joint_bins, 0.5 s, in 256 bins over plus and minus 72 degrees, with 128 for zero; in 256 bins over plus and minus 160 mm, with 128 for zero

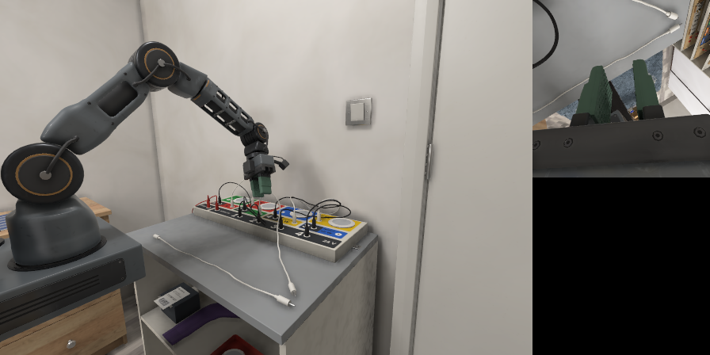R joints 8 39 87 -26 70 11, 521 -147 961, -28 -38 -88, -6 -91 41, 26. Torso joints 512. Base. Camera -15 -639 1140, 74 65 -18, 66 -75 -3

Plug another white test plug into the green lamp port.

140 129 132 114 136 93 70 128 128 128 128
